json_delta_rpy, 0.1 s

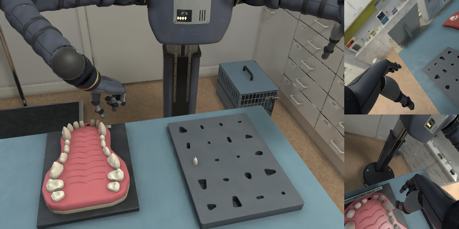R 425 -268 131, 2 -2 -100, -69 72 -3, 13, tips 15 27 125, 15 67 126, 6 43 71, -10 41 64, -22 40 58. L 545 273 325, 0 0 -100, -100 0 0, 96, tips 15 12 123, 21 -106 124, 4 -106 125, -13 -107 122, -28 -104 102. Base. Camera 1133 -159 682, -77 8 -63, 8 100 2

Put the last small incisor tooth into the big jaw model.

{"right": {"position": {"x": 12.1, "y": 23.8, "z": -0.3}, "rotation": {"roll": 0.2, "pitch": 0.2, "yaw": -4.5}, "middle": {"middle_x": 0.5, "middle_y": -0.1, "middle_z": 1.3}, "little": {"little_x": -0.2, "little_y": -0.5, "little_z": 1.0}}}
